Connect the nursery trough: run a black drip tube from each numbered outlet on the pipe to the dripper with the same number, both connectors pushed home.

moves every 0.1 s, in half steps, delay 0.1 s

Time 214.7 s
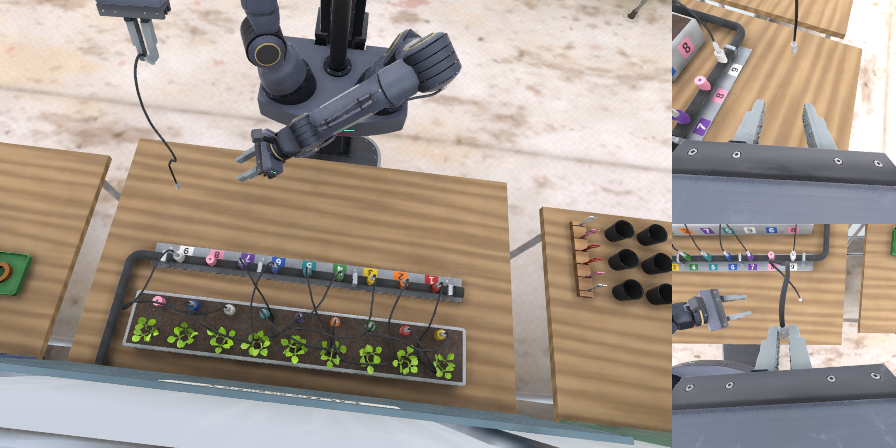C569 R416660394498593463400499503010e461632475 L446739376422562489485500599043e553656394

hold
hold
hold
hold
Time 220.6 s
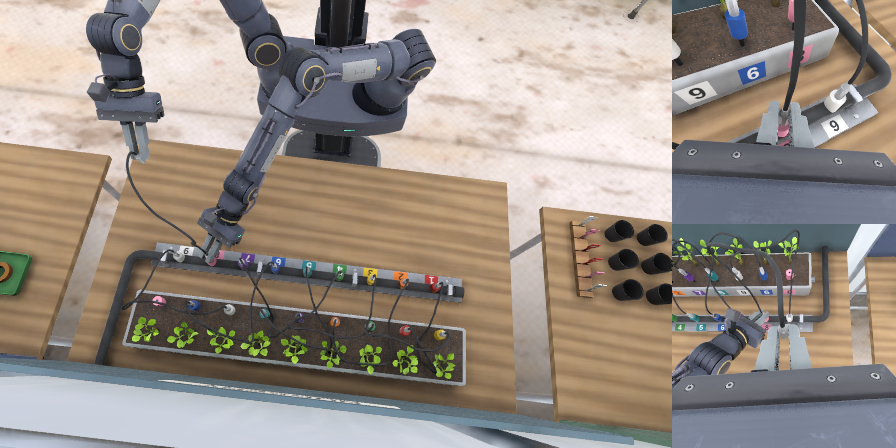C569 R405691357498579438400500503010e432636467 L423768324453561436420500560011e489689415

L506520503502500500500
L506522503504500498500
hold
hold
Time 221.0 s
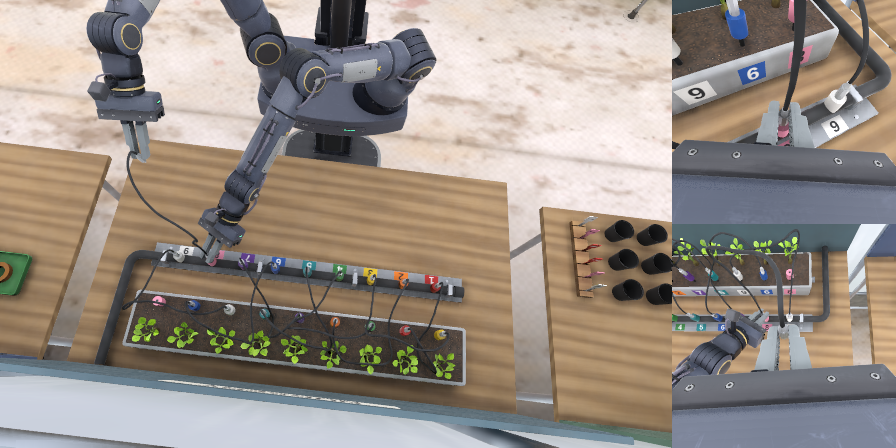C569 R405691357498579438400500503010e432636467 L423768324453560436420500560011e489690414

hold
L504504503
L502490504502500500500
L502488504
L505490505
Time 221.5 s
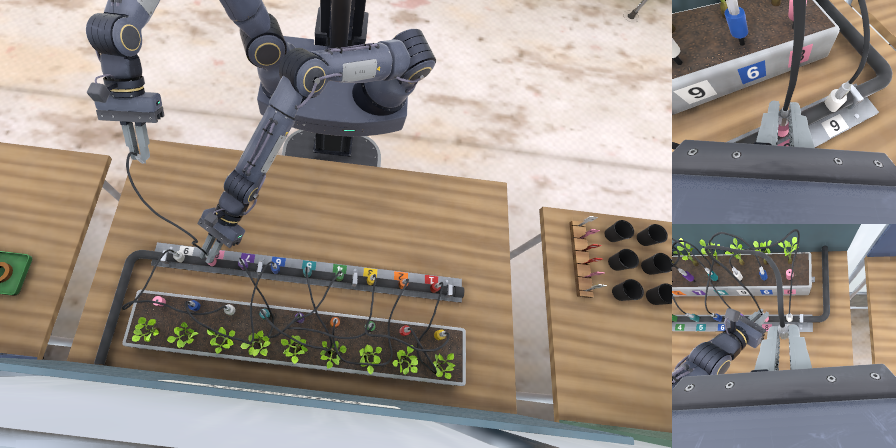C569 R405691357498579438400500503010e432636467 L423767324453561437420500560011e490689414

L505504505
L502512502
L504516502500500498500
L506520503502500498500
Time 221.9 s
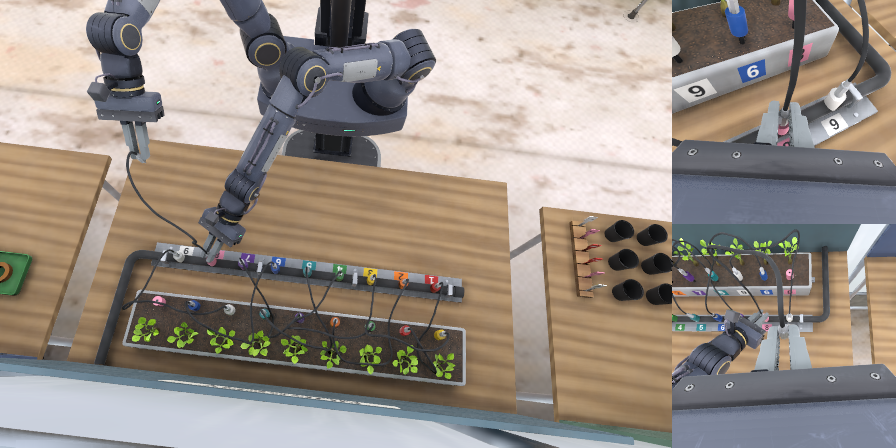C569 R405690357498579438400500503010e432636467 L423768324453561436420500560011e490689414

L506522503
hold
hold
hold
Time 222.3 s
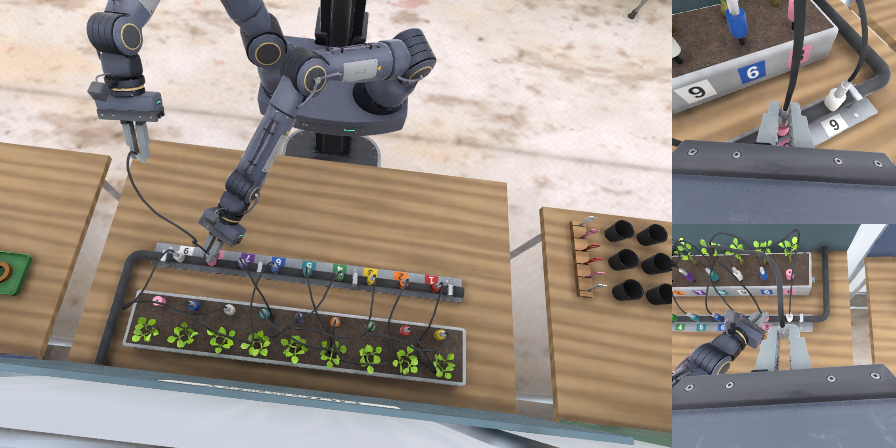C569 R405691357498579438400500503010e432636467 L423768324452560436420500560011e490689414

L504504502
L502490502504500498500
L502488500
L502490498498500502500
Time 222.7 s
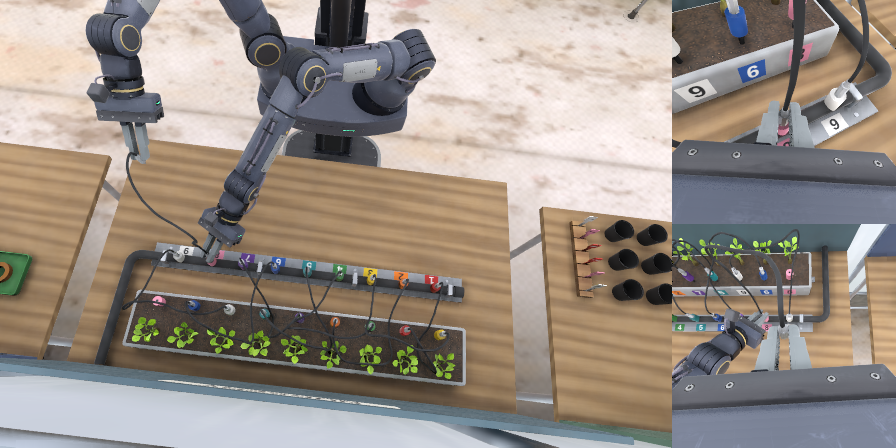C569 R405691357498579438400500503010e432636467 L423767324453562437420500560011e490689414

L502504500
L502512502
L504516502500500498500
L506520503502500498500
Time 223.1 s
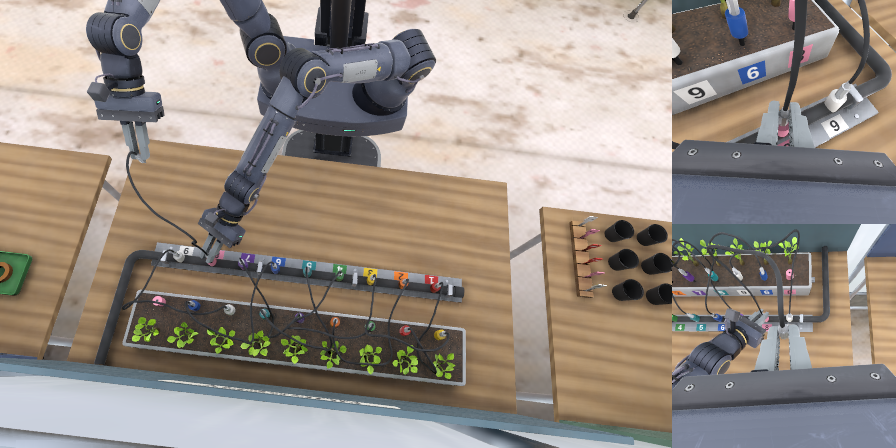C569 R405690357498579438400500503010e432636467 L423768324453561436420500560011e490689414

L506522503
hold
hold
hold
L506504501
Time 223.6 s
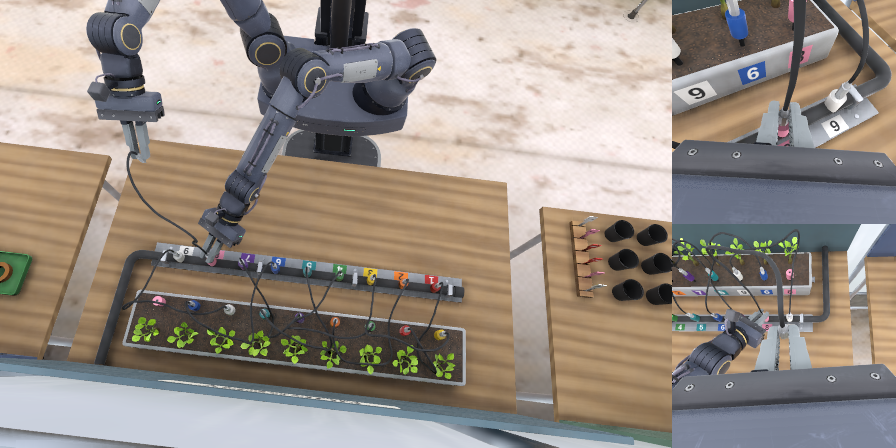C569 R405691357498579438400500503010e432636467 L423768324452560436420500560011e490689414

L504488502
L504478503500500500500
L503472506498500502500
L503484506
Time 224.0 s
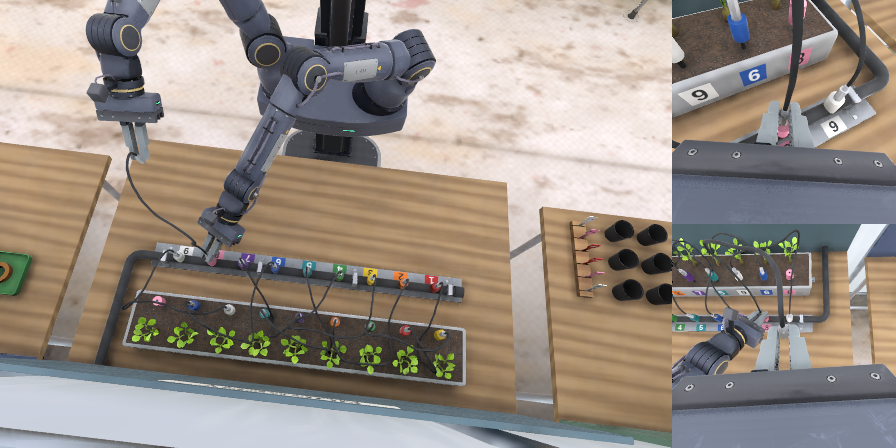C569 R405691357498579438400500503010e432636467 L423765324453561437420500560011e490688414

hold
hold
hold
L502508500
L500518500
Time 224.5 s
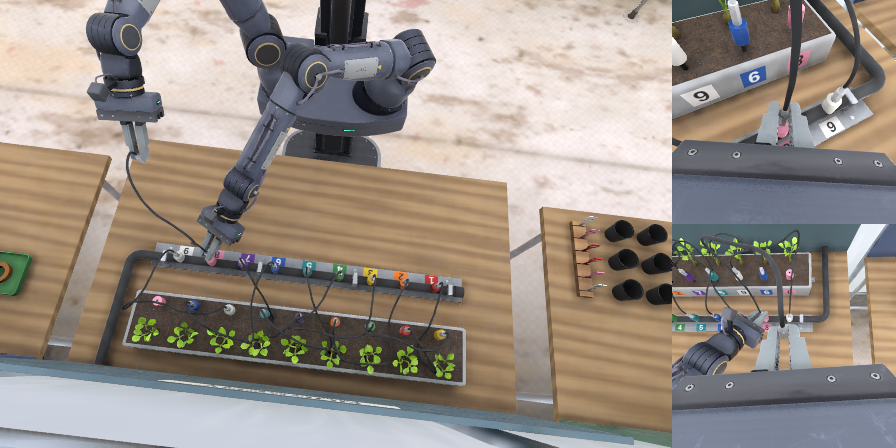C569 R405691357498579438400500503010e432636467 L423764324453561437420500560011e490686415

L500518500
L500512502
L500504498
L497500494
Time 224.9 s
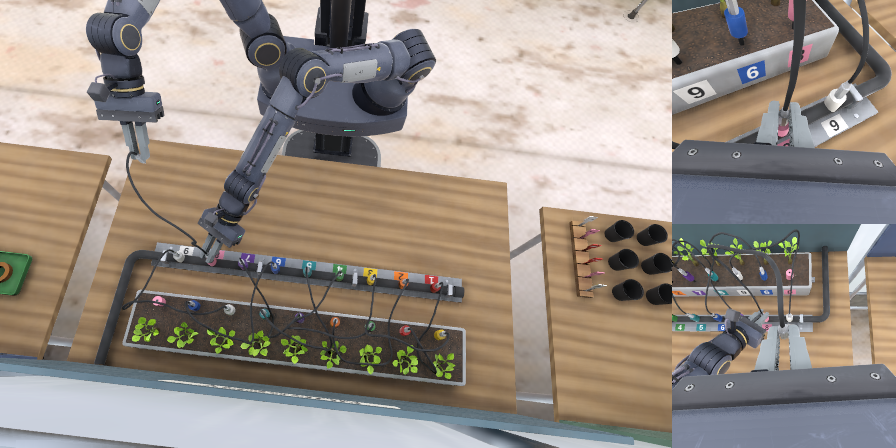C569 R405691357498579438400500503010e432636467 L423768324453561436420500560011e490689414

L497502492
L498502496
L502508502500500500500
L507516507
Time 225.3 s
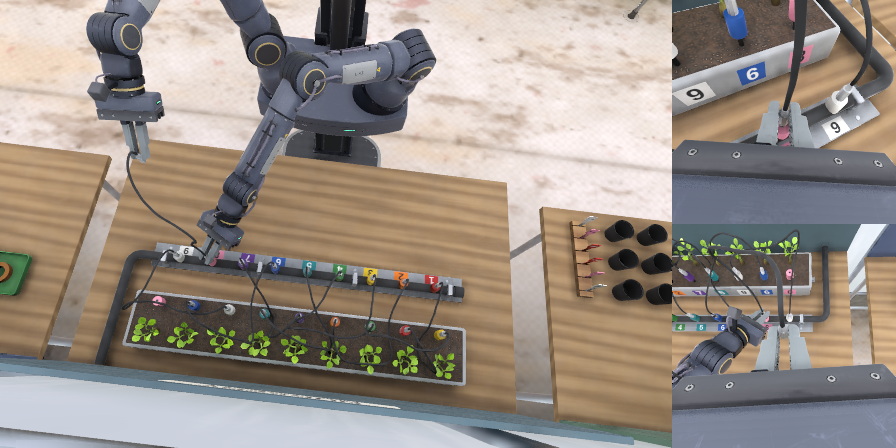C569 R405690357498579438400500503010e432636467 L422768323453562437420500560011e489691414

L509516507502500500500
hold
L507512507
hold
